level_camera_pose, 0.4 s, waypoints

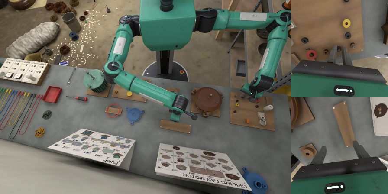R 89 877 230, 0 100 0, -38 0 -93, 80. L 575 994 381, -1 100 0, -79 -1 61, 17. Base. Camera 1810, -11 92 38, 99 12 0
R522719307500600500462500407080 L644748345499600500421499561017 B500500500

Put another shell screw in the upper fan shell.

L644749345499600500421499561000
